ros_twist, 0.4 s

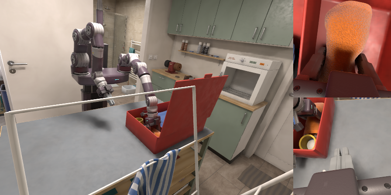R 426 -104 1029, 74 17 -65, 22 -98 0, 4. L 663 89 871, 34 0 -94, 0 -100 0, 68. Base. Camera 1220 -514 1462, -69 61 -38, 61 78 13

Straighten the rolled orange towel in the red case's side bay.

right_twist: {linear: {x: 0.000, y: 0.000, z: 0.000}, angular: {x: 0.00, y: 0.00, z: 0.00}}
right_gripper: {position: 0.007}
left_twist: {linear: {x: 0.001, y: -0.002, z: 0.005}, angular: {x: 0.00, y: 0.00, z: 0.00}}
left_gripper: {position: 0.083}
cmd_vel: {linear: {x: 0.000, y: 0.000}, angular: {z: 0.000}}
